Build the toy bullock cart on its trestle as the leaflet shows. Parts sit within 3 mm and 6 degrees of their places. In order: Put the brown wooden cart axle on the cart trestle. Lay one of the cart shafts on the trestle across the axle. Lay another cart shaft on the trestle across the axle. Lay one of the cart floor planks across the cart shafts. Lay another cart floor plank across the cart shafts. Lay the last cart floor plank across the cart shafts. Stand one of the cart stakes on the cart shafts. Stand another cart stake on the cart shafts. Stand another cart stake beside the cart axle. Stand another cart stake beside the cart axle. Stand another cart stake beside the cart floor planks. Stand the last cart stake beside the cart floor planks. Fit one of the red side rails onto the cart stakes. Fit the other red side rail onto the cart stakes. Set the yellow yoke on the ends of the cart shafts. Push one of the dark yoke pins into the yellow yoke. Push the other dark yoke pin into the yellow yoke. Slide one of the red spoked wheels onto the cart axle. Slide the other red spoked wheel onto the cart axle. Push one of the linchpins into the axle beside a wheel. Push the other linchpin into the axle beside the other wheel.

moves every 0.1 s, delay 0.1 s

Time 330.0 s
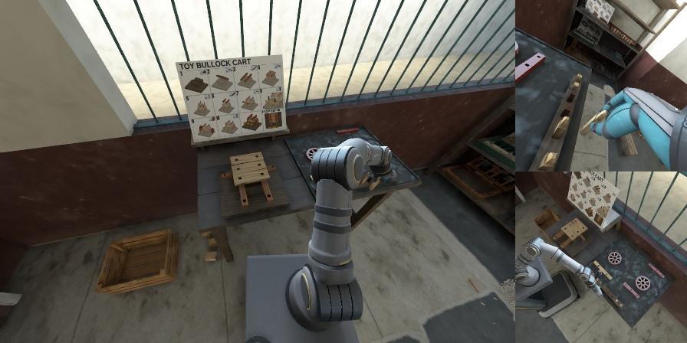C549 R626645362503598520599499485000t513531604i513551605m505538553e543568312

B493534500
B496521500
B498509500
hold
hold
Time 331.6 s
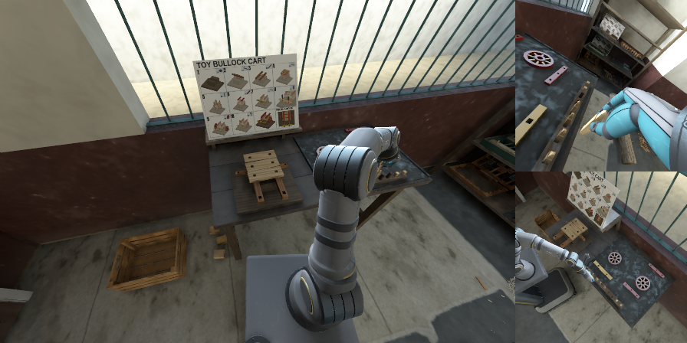C550 R619627366501598521600498505000t513531604i513551605m505538553e540562301

R439493514500487500500
R438498514500488500500
R438500514499491500500
R437501514499494500500
R438500514
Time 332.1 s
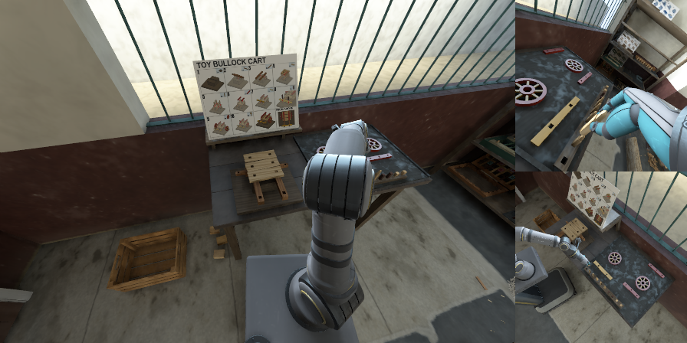C550 R591625372498598520597497522000t513531604i513551605m505538553e531556289

R437500514
R438500514
R438500514
R438500514
R437501513
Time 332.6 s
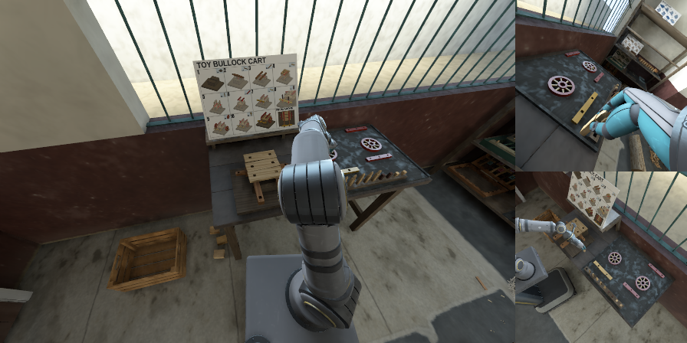C550 R566625377498598520597497524000t513531604i513551605m505538553e522557287

R438501513
R438501514
R438500514
R438500514
R438500514
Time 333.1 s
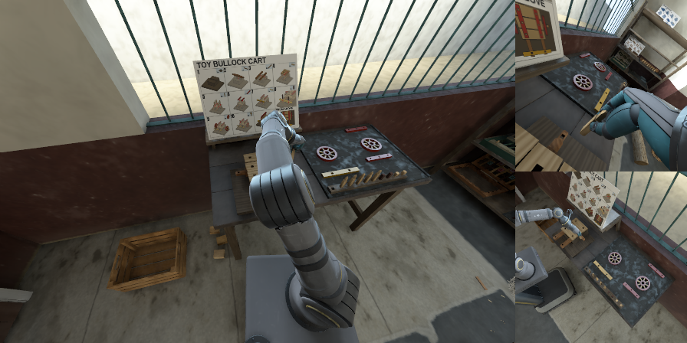C550 R537625383498598520597497524000t513531604i513551605m505538553e511562288

R438500514
R438501514
R439500514
R442501513
R447501512
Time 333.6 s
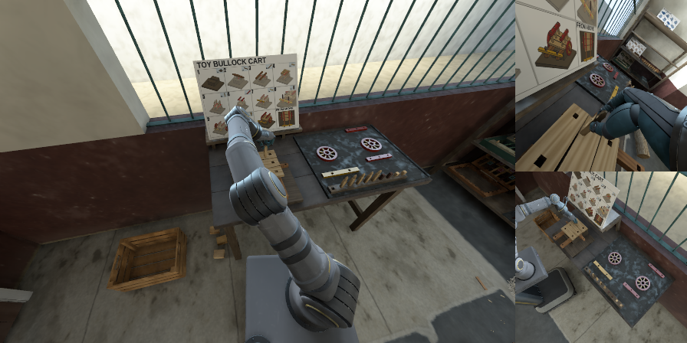C550 R509625389498598520597497524000t513531604i513551605m505538553e502573295

R459504509
R471507507
R485506504t503511496
R494503502
hold
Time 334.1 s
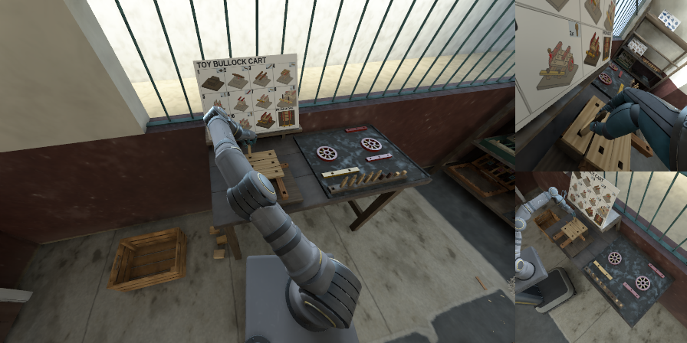C550 R491627393498598520597497524000t513531604i513551605m505538553e499584302

hold
hold
hold
Rt500511496
hold
hold
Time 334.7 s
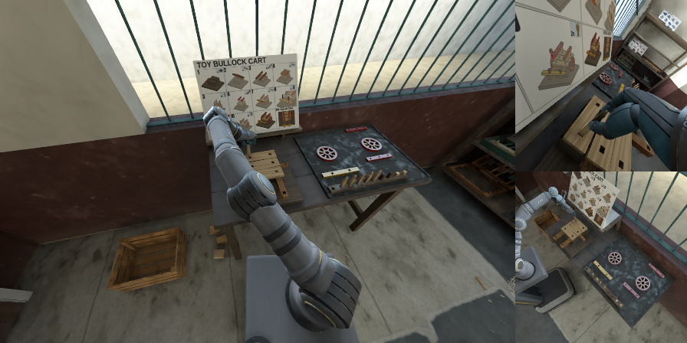C550 R491627393498598520597498524000t514531604i513551605m505538553e498584303

hold
hold
R502499500
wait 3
R502500500500498500500
R503501500500496499500
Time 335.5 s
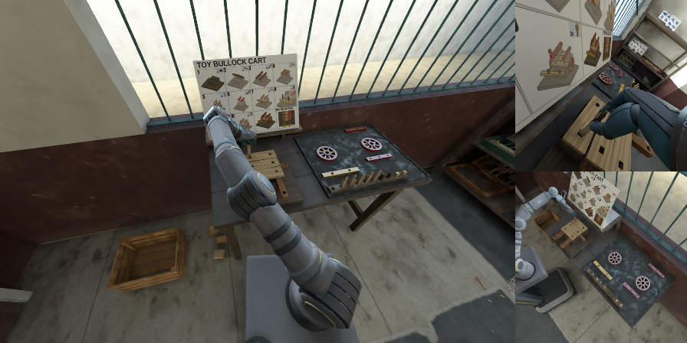C550 R491627393498598520597497524000t514531604i513551605m505538553e499584303

R503502500501494498500
R503503500501494498500
R502506499
R502507500
R501508500
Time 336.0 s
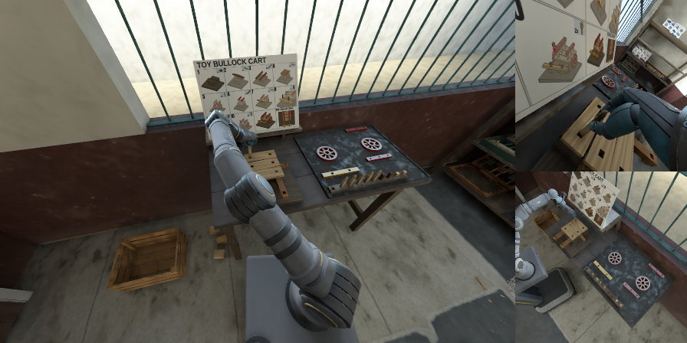C550 R492629393498598521595495531000t514531604i513551605m505538553e498582300

R501508500
R501508499
R501508499
R501508500t500510496i502488496
R501507500
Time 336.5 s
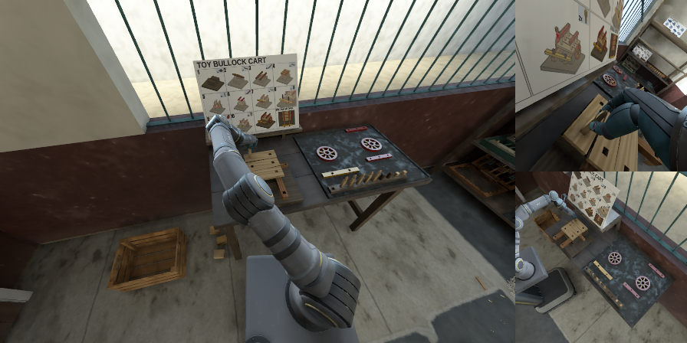C550 R492632393498598521595495531000t514531604i513551605m505538553e497582299

R501505500
R501504500
hold
hold
hold
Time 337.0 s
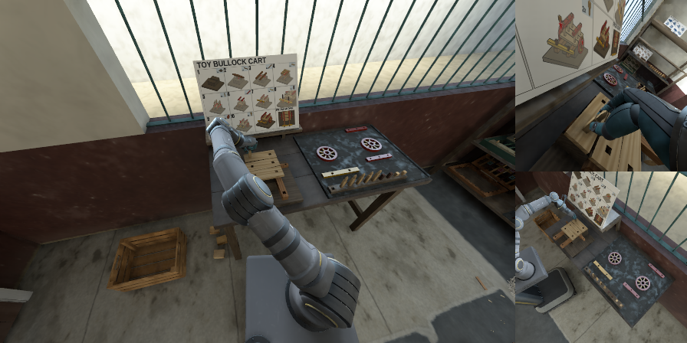C550 R492635393498598521595495531000t513531604i513550605m505538553e497583299

Rt500508497i501492497
Rt500503499i500497499
Rt500499500i500501500
Rt500499500i500501500
Rt500498500i500502500
R501498500t500498500i500502500
R502490498t500492500i500506500m500500501
R503480495500499500500t500487500i500511500m500500502
R507471492500496500500i500509500m500499507
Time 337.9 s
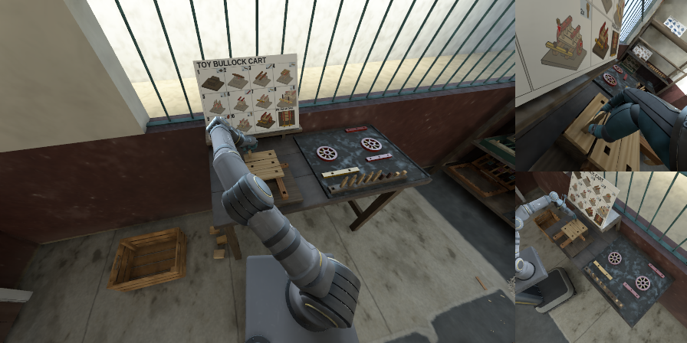C550 R492634392498598521595495531006t513527604i513554605m505538553e497583299

R511465491500492500500m500499507
R522460493500488500500m500499506
R534459497499485500500m500500504
R548466503499483500500
R556477509499481501500
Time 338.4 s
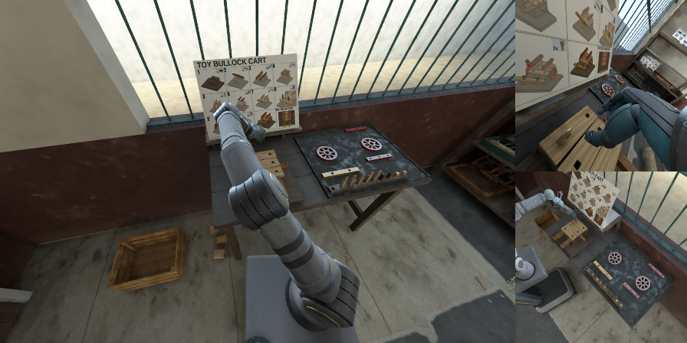C550 R499619390496598520590495543021t513516604i513563605m505536561e502570292

R561489512500480501500
R563498513500479501500
R563504512500479500500
R562507510500479500500
R560509506500478500500
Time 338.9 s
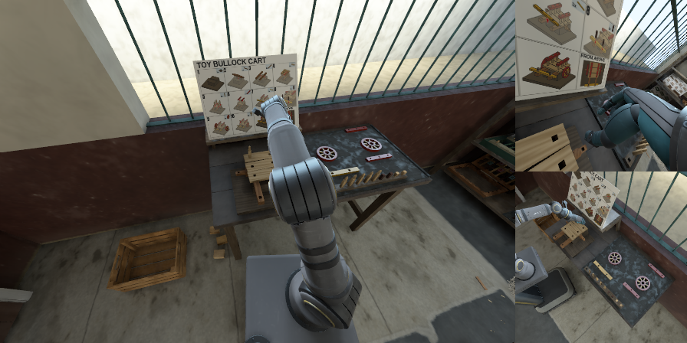C550 R527614395488598516570497571022t513515604i513563605m505536562e518559289

R559511502500478501500
R557513498500478501500
R556514495500478500500
R554516492500477500500
R553518489499477500500
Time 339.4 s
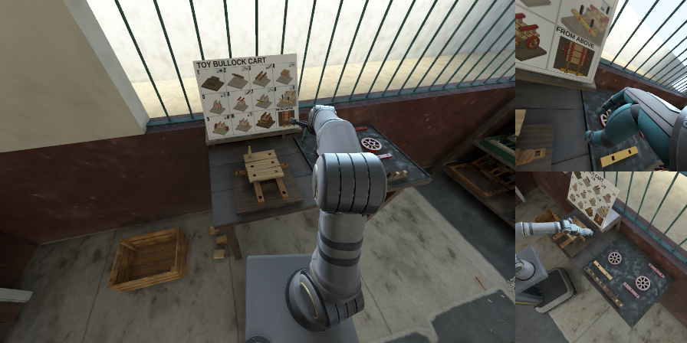C550 R552620395483598511542497591022t513515604i513563605m505536562e535556290

R553520485499477500500
R553523482499478500500
R552525478500478500500
R551526475500478501500
R550527471500479500500
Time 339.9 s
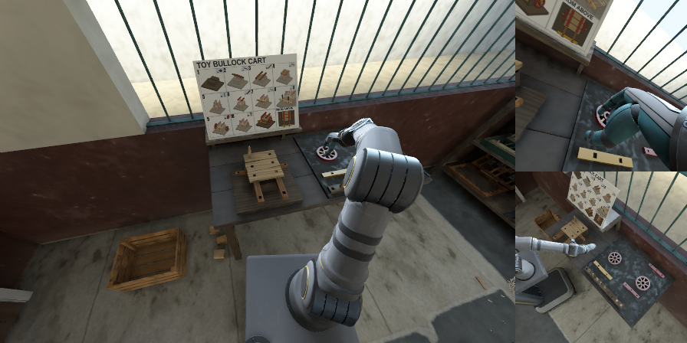C550 R576630387481598503509499600022t513515604i513563605m505536562e550558293

R549527468499481500500e529514509
R545525467499483500500
R539523468499485500500
R529521474500489500500
R520519482500492500500
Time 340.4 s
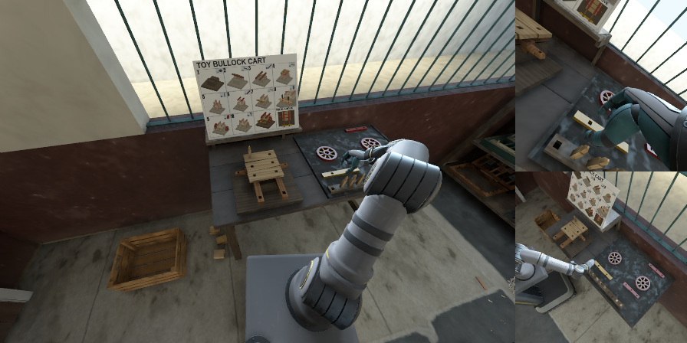C550 R596641373480598497482499598022t513515604i513563605m505537562e563564297

R511513490
hold
hold
hold
hold
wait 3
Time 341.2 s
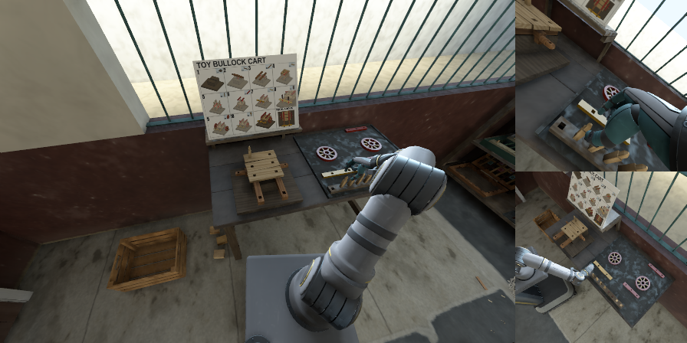C550 R600645369480598496477499597022t513515604i513563605m505537562e567566297

hold
R499500500
hold
hold
R499500501
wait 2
R500508500t500502500i500498500
R500517500t500504500i500496500
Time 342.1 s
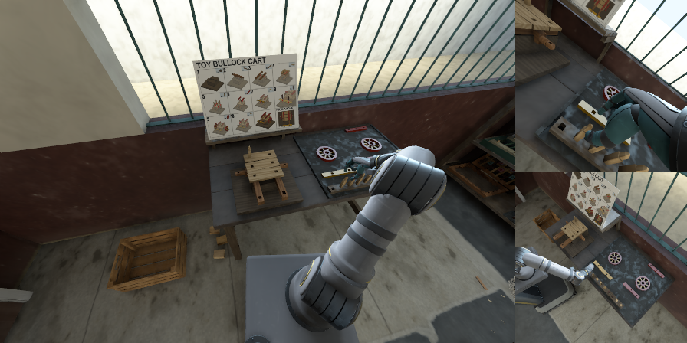C550 R599646369480598496477499597022t513515604i513563605m505537562e567566297

R500524500
R500524500499500500500t500503500i500496500
R500521500t500503500i500496500
R500516500
R500509500t500503500i500496500
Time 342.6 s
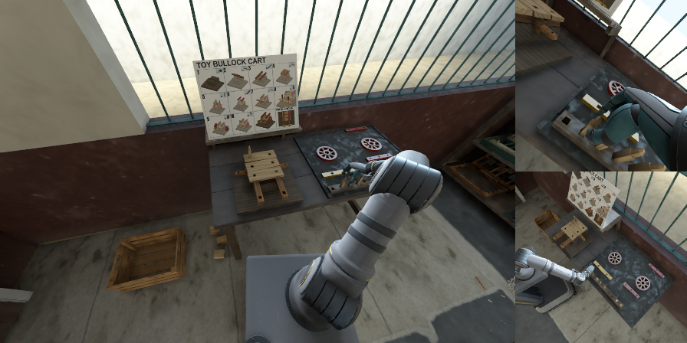C550 R599655369480598495477500597015t513520604i513559605m505536562e569569299

R500504500
Rt500503500i500496500
Ri500496500
Rt500503500
Rt500503500i500496500
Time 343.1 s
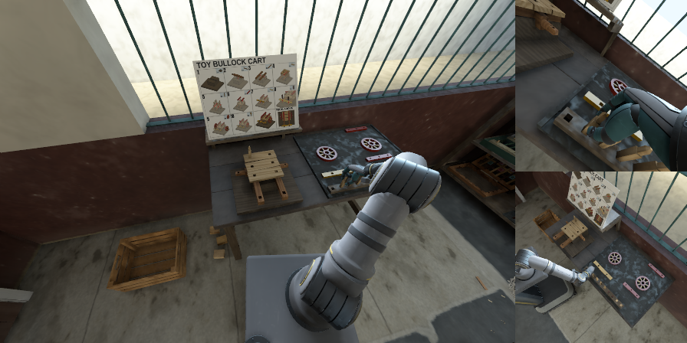C550 R599657369480598495477500597009t513523604i513554605m505536562e570570300

Ri500496500
Rt499503500i500496500
Rt499503500i500496500
R500499500i500496500
R500493500t500502500i500497499
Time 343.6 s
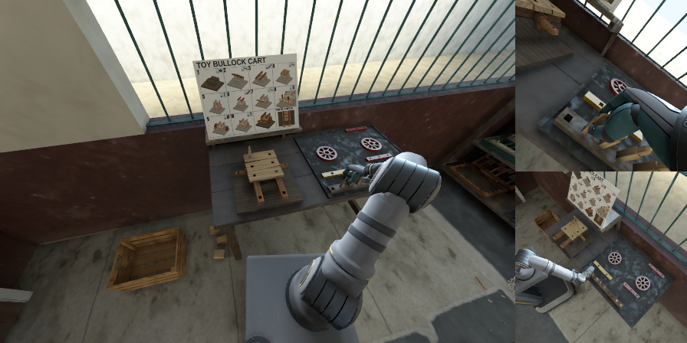C550 R599657369480598495477500597004t513526604i513549605m505537562e570570300

R500487500t501507498i501493497m500500499
R500482500t502512496i502488495m500500497
R500481500t502513495
R500486500t502513496i502488496m500500497
Rm500500497
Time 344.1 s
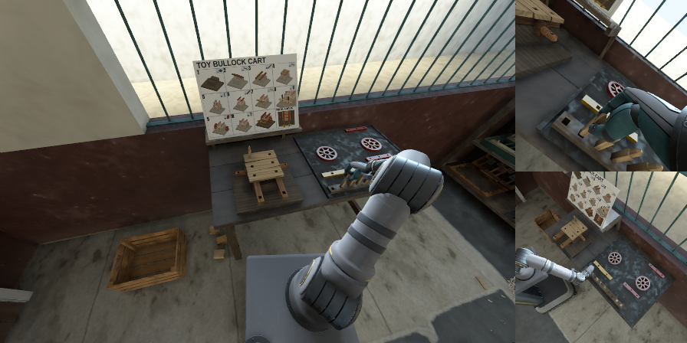C550 R599652369481598495477500597002t513528604i514547605m505537560e568568299

Ri502487495
Rm500500497
hold
R500498501500501500500
R499486501500504500500i502488495m500500498
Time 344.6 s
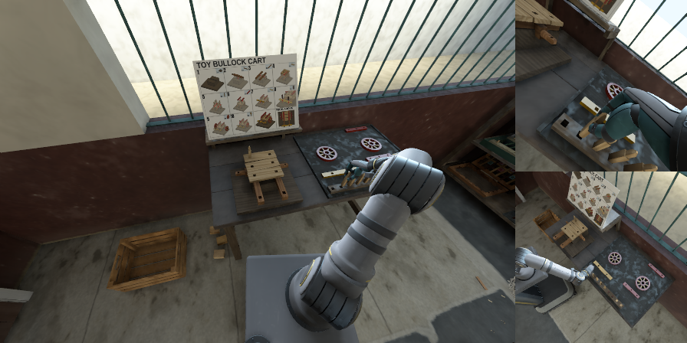C550 R599650369480598495477500597002t513528604i513547605m505537556e568568298

R496472503500509500500
R487459507500514500500
R478453512500518500500m500501498
R470455516500520500500
R465461519500521500500
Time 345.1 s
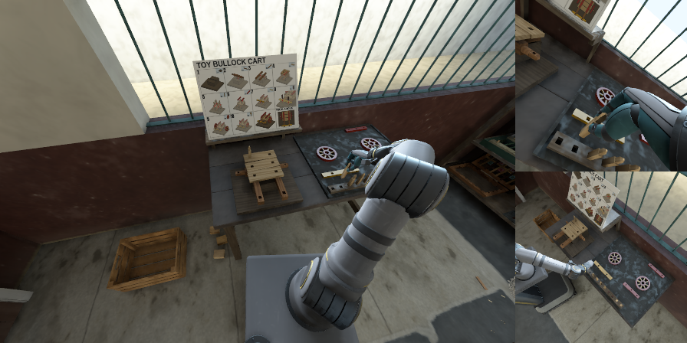C550 R594635372480598499495500600002t513528604i514547605m505537554e561561293

R463466520501522500500
R463469520500522500500
R464470520500522500500
R465471520500522500500
R465472520501522500500
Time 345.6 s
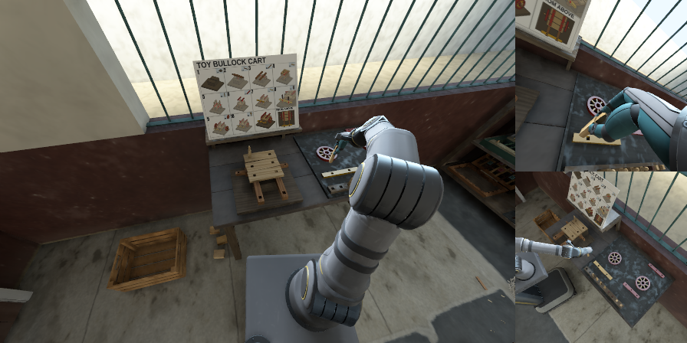C549 R581619379481598505525500597002t513528604i514547605m505538553e549552285

R465473519501522500500
R464476519501523500500
R462480518500523500500
R460485517500523499500
R458490516500523499500
